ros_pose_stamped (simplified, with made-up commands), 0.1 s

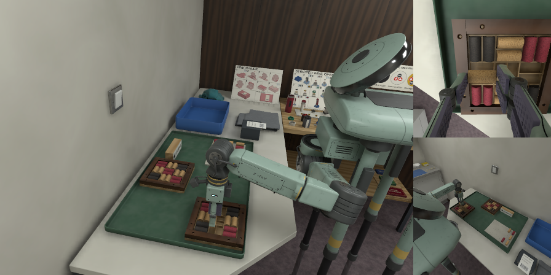R 576 304 88, 0 0 -100, 0 -100 0, 43. Base. Camera 515 989 741, 13 -88 -46, -98 -18 6
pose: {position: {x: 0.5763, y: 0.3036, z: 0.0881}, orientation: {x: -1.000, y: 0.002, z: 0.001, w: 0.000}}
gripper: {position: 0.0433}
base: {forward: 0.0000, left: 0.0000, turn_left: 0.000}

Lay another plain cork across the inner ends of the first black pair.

pose: {position: {x: 0.5773, y: 0.3036, z: 0.0801}, orientation: {x: -1.000, y: -0.002, z: 0.001, w: 0.000}}
gripper: {position: 0.0394}
base: {forward: 0.0000, left: 0.0001, turn_left: 0.000}
